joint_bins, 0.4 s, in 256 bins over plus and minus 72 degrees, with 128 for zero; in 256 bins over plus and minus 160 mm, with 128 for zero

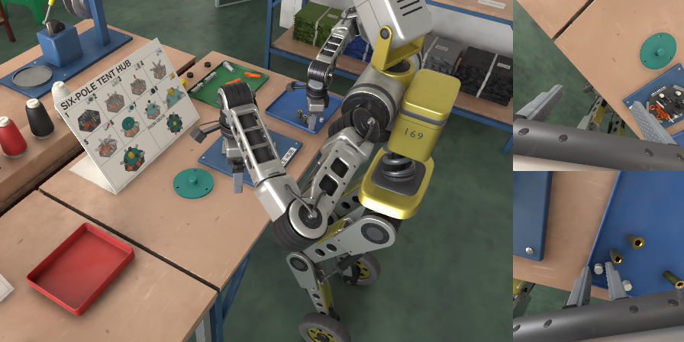R joints 74 44 -101 135 -113 83 64, 271 -130 26, 0 0 -100, 49 -87 0, 23. L joints 124 95 -98 129 -75 112 -106, 271 377 240, 0 0 -100, 60 -80 0, 110. Torso joints 390. Base. Camera -110 1018 997, 32 -63 -71, -87 -48 4

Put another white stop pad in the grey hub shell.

128 128 128 128 128 128 128 1 128 128 128 128 128 128 128 255 128 128 128 128
